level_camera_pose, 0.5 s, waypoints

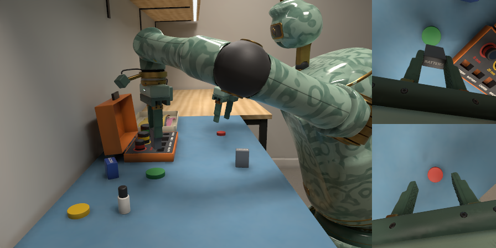R 130 237 1036, -16 98 14, 67 0 75, 60. L -84 189 692, -1 100 -2, -39 1 92, 35. Base. Camera 1087, -1 24 97, 100 3 0
R533559509484598514567500575060 L479547423499600498461501592035 B500500500

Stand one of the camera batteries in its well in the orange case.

L479552449499600499501501600020
